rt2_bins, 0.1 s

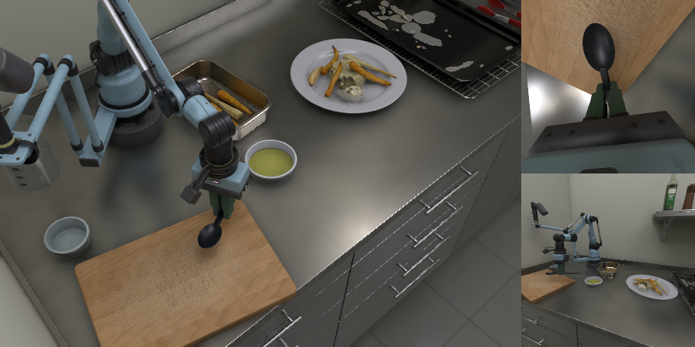R 269 -302 82, -1 -3 -100, -96 27 0, 11. Camera 404 -938 942, -6 65 -76, 100 8 -1

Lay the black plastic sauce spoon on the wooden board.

0 122 111 126 129 128 125 255
